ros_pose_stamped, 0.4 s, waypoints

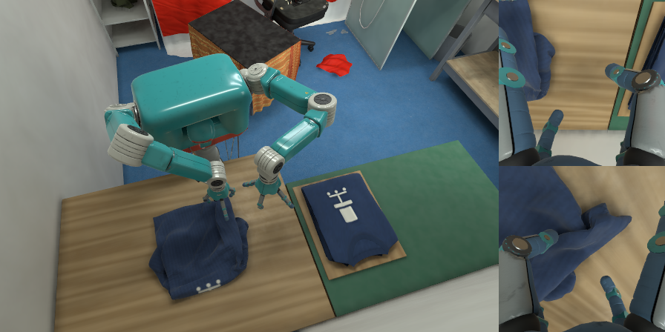R 370 -38 89, -3 -1 -100, 8 100 -1, 73, tips 0 -43 124, 96 0 108, 0 44 123, -93 0 112. L 487 109 217, 9 -1 -100, -61 79 -6, 73, tips 0 43 124, 92 0 112, 0 -44 123, -93 0 111. Base. Camera 834 -116 1132, -46 20 -86, 41 91 0
right_pose: {position: {x: 0.3698, y: -0.0376, z: 0.0893}, orientation: {x: -0.038, y: -0.999, z: 0.005, w: 0.013}}
right_gripper: {position: 0.0734}
right_thumb: {thumb_x: 0.0000, thumb_y: -0.0433, thumb_z: 0.1235}
right_index: {index_x: 0.0963, index_y: 0.0000, index_z: 0.1084}
right_middle: {middle_x: 0.0000, middle_y: 0.0436, middle_z: 0.1233}
right_ring: {ring_x: -0.0927, ring_y: 0.0000, ring_z: 0.1116}
left_pose: {position: {x: 0.4866, y: 0.1087, z: 0.2167}, orientation: {x: -0.320, y: 0.946, z: -0.018, w: 0.039}}
left_gripper: {position: 0.0732}
left_thumb: {thumb_x: 0.0000, thumb_y: 0.0430, thumb_z: 0.1237}
left_index: {index_x: 0.0922, index_y: 0.0000, index_z: 0.1121}
left_middle: {middle_x: 0.0000, middle_y: -0.0435, middle_z: 0.1233}
left_ring: {ring_x: -0.0932, ring_y: 0.0000, ring_z: 0.1112}
base: {forward: 0.0000, left: 0.0000, turn_left: 0.000}

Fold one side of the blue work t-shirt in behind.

right_pose: {position: {x: 0.3637, y: -0.0264, z: 0.0227}, orientation: {x: -0.063, y: -0.998, z: 0.002, w: 0.022}}
right_gripper: {position: 0.0731}
right_thumb: {thumb_x: 0.0000, thumb_y: -0.0431, thumb_z: 0.1235}
right_index: {index_x: 0.0956, index_y: 0.0000, index_z: 0.1088}
right_middle: {middle_x: 0.0000, middle_y: 0.0441, middle_z: 0.1231}
right_ring: {ring_x: -0.0962, ring_y: 0.0000, ring_z: 0.1080}
left_pose: {position: {x: 0.4863, y: 0.1087, z: 0.2166}, orientation: {x: -0.320, y: 0.946, z: -0.019, w: 0.039}}
left_gripper: {position: 0.0730}
left_thumb: {thumb_x: 0.0000, thumb_y: 0.0434, thumb_z: 0.1236}
left_index: {index_x: 0.0960, index_y: 0.0000, index_z: 0.1082}
left_middle: {middle_x: 0.0000, middle_y: -0.0442, middle_z: 0.1228}
left_ring: {ring_x: -0.0964, ring_y: 0.0000, ring_z: 0.1081}
base: {forward: 0.0001, left: 0.0000, turn_left: 0.000}
